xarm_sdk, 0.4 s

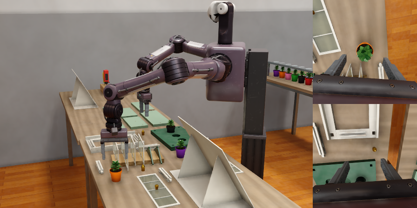R 505 -99 152, 0 0 -100, 58 -81 0, 74. L 483 463 116, 0 -1 -100, 96 29 0, 86. Base. Camera -29 1832 732, 22 -94 -26, -97 -23 -1
right.set_servo_cartesian([504.8, -98.8, 152.3, 179.8, 0.1, 35.6])
right.set_gripper_position(570)
left.set_servo_cartesian([483.3, 463.2, 115.8, -179.9, 0.3, 106.8])
left.set_gripper_position(666)
base.move(0.0, 0.0, 0.0)

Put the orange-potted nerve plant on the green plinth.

right.set_servo_cartesian([504.9, -98.3, 152.3, 179.8, 0.1, 35.6])
left.set_servo_cartesian([483.5, 462.4, 68.3, -179.9, 0.3, 106.8])
base.move(-0.1, 0.0, 0.0)
